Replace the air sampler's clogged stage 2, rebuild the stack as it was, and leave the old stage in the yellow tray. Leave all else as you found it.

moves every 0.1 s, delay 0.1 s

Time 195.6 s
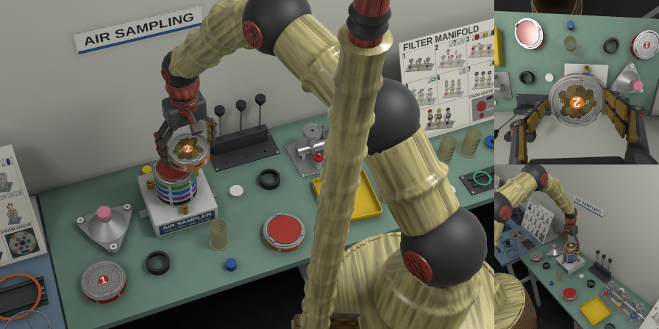C552 R470820513499600500411499455107e517671459

R552515500500492499500
R552516499500492500500
R552515500501492500500
R552515500501492499500
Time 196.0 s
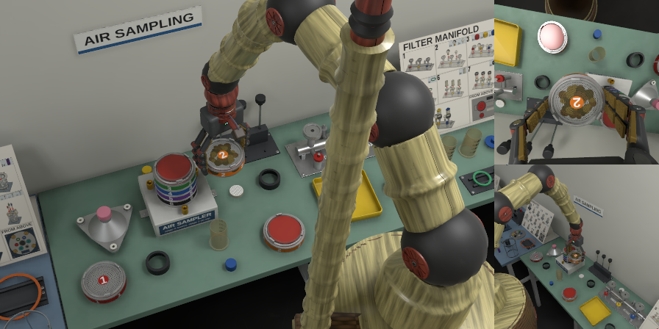C552 R488826514499600500416499446107e525671462

R552515500501492499500
R551515500500492499500
R552515500500492500500
R552515500500492500500
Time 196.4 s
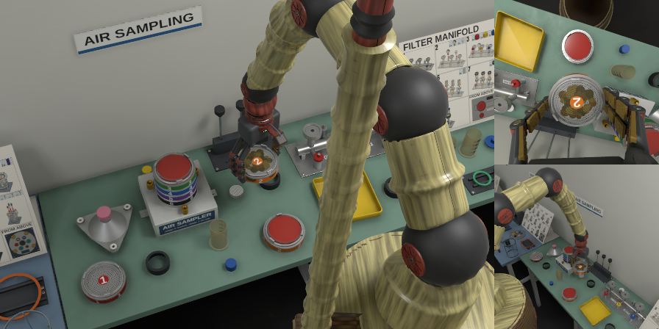C552 R510834514500600500423500436107e535672468

R552514500501492500500
R552515499500492499500
R551515500500492499500
R551515500500492499500
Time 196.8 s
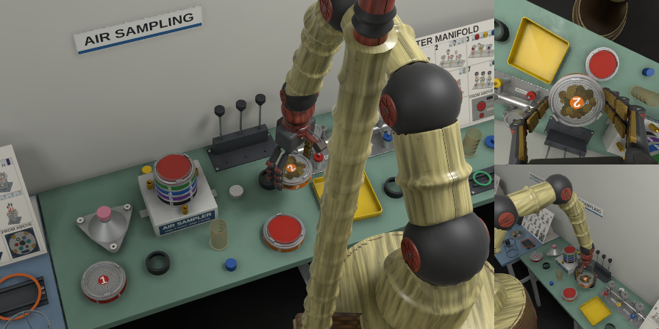C552 R531841515499600500431499428107e547675473

R551515501501492499500
R552515500501492499500
R550515500501493499500
R547515500500493500500
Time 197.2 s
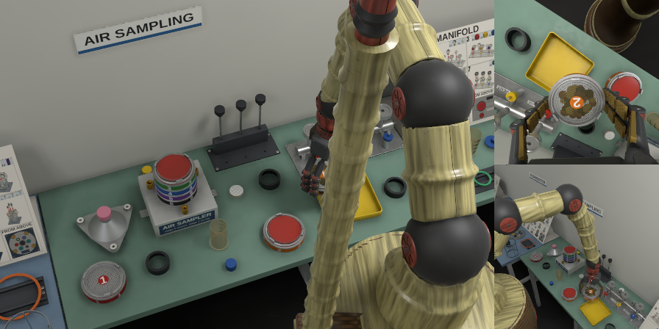C552 R553848515500600500440500420107e560680478

R536518501500494500500
R524521500500495499500
R511519499501497499500
R503513499
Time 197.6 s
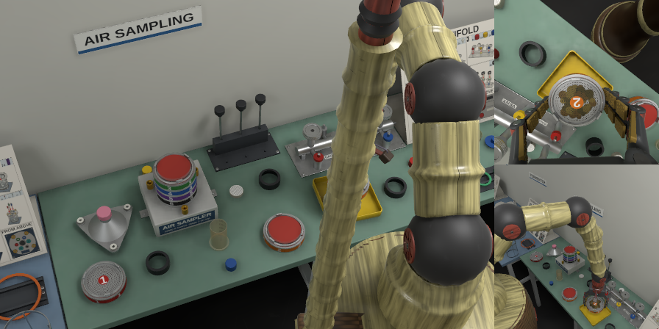C552 R568857516499600499448499415107e571688482

R500505499
R500500499
R501497500500500500500
hold
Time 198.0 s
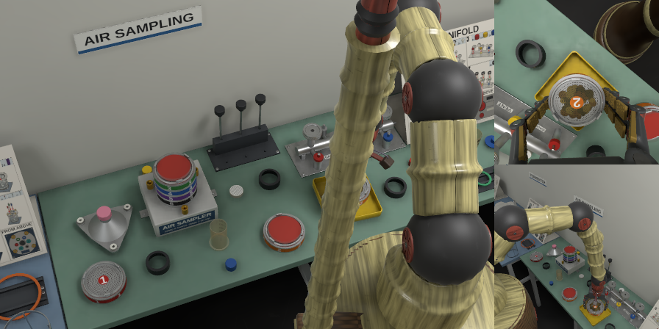C552 R569861516500600500449500414107e571691483

hold
hold
hold
R500498499
hold
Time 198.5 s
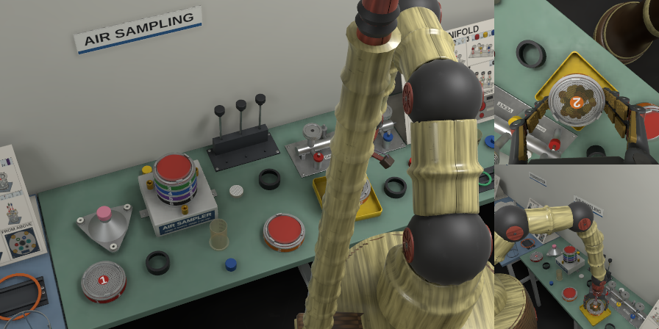C552 R569861516500600500449500414107e571691483

hold
R501498500
hold
hold
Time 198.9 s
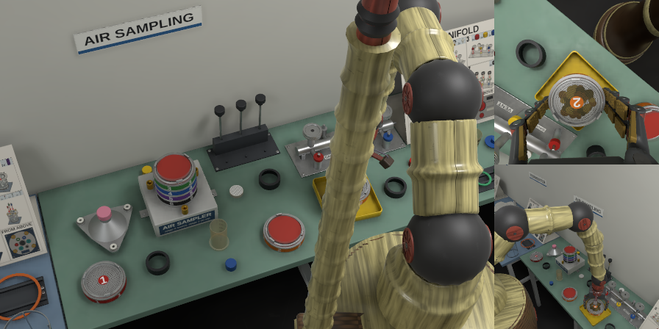C552 R569861516500600500449500414107e571691483

R500507499
R500515499
R500520499
R500518501
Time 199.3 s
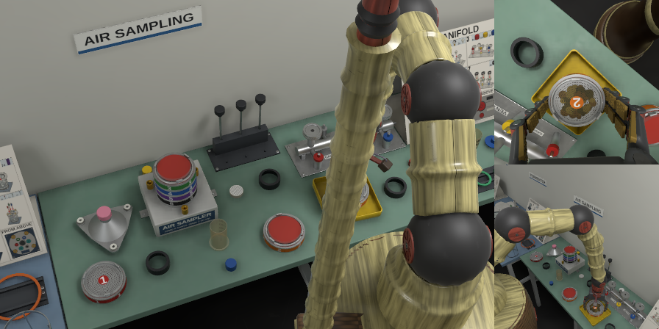C552 R568865516500600500449500414107e571695484

R501514499
R501508499
R501502498
hold
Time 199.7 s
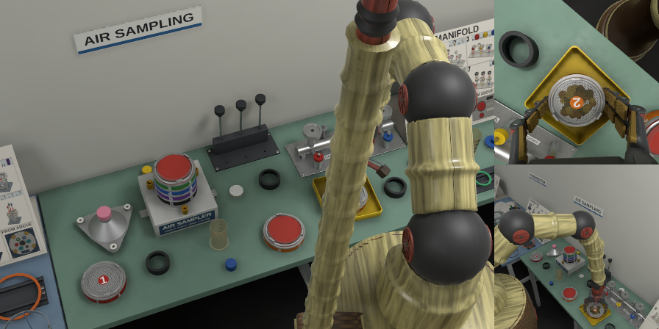C552 R568871516500600500449500414107e571701485

hold
R501500499500499500510
R501500499
R501500499501500500500
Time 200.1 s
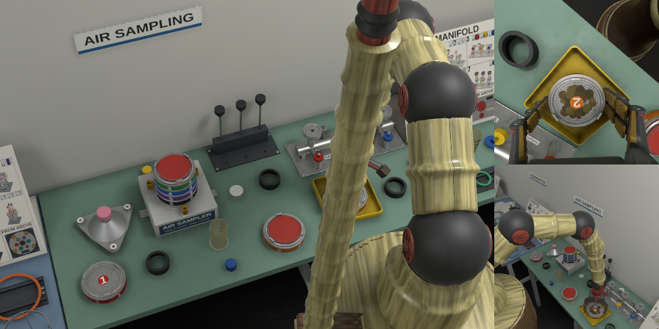C552 R568871516500600499449499414107e571701485

hold
hold
hold
hold
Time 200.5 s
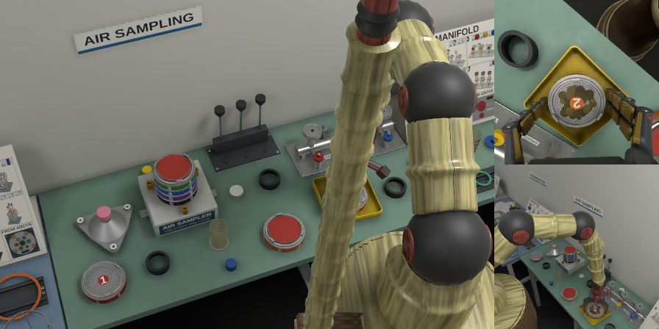C552 R568872516500600500449500414117e571701485

hold
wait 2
R501488499
R501476499500500500507
R500465499500498500500
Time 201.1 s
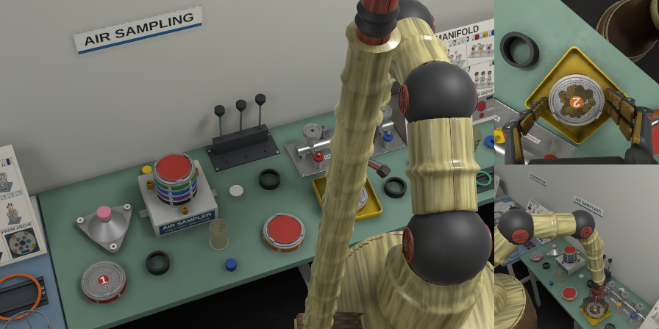C552 R568867516500600500449500414117e571697484

R499461497500495500500
R494455495500489500500
R488453490499483500500
R476462483499481500500
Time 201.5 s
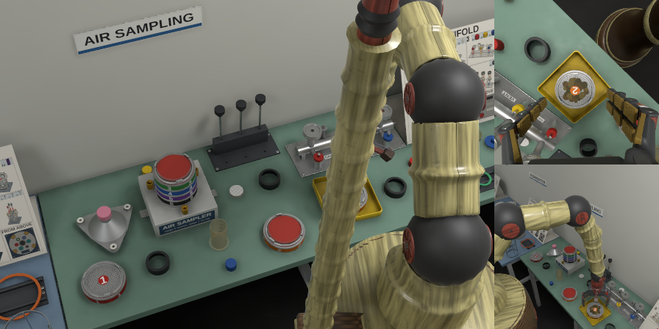C552 R567852515500600501459501409124e570685481

R465476476499481500500
R458494471499480500500
R455506470500480500500
R455513469500480500500
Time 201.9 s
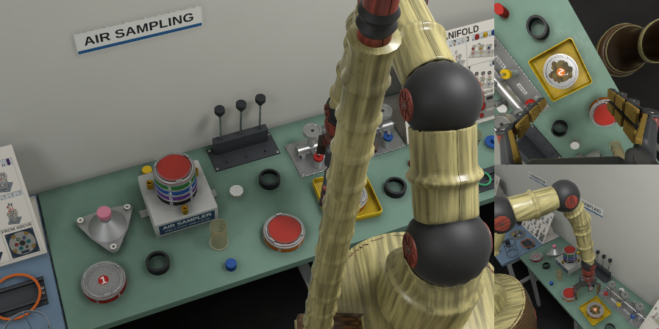C552 R552845505500600500487500401124e561675474

R456513470500480501500
R458514470500480501500
R461515472500482501500
R469518477499484500500
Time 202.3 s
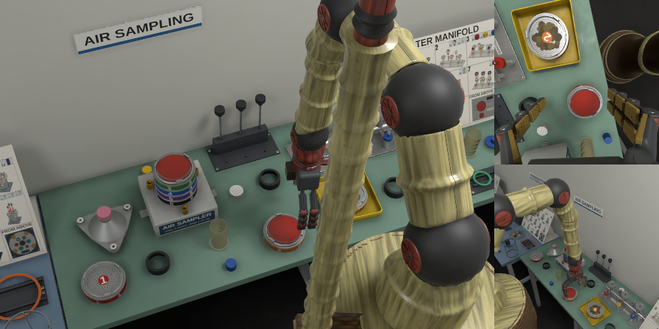C552 R533851493501600501515501401124e545678470

R478521484500487501500
R489519493500492501500
R498515497
R501507500500499501500
